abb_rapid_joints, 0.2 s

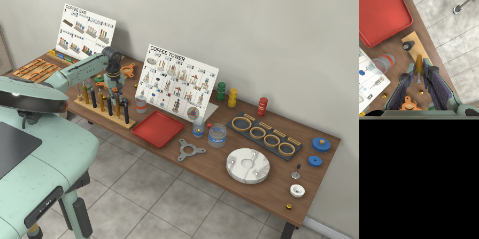R joints -61 104 91 77 -104 -92 -71, 782 219 136, 0 0 -100, -82 57 0, 18. Torso joints 606. Base. Camera -320 -703 1253, 66 35 -66, 47 -88 2
MoveAbsJ [-60.7,104.0,91.2,77.0,-103.9,-92.0,-71.3], vmax, fine, tool0;
g_MoveTo 18.3;
Set_torso [605.9];
Set_base [0.0,0.0,0.0];

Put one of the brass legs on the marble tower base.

MoveAbsJ [-60.6,104.7,90.3,76.3,-104.4,-93.1,-71.1], vmax, fine, tool0;
g_MoveTo 12.0;
